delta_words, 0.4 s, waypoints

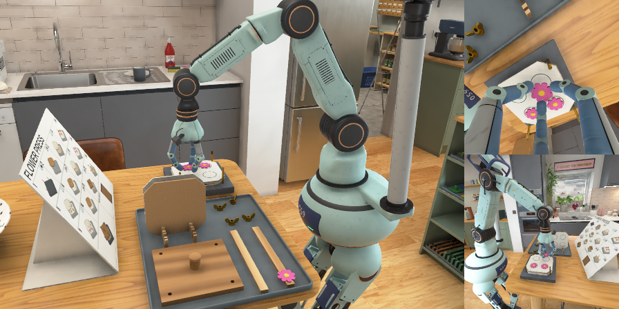R -119 512 1068, 1 100 0, -73 1 68, 33, tips 0 -24 146, 20 13 146, -22 13 146. Base. Camera 1545, 1 40 91, 100 -2 0

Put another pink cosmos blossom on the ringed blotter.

R right 1 down 22 tipaway 0 close 15t500504498i494497498m506497498 B500500500
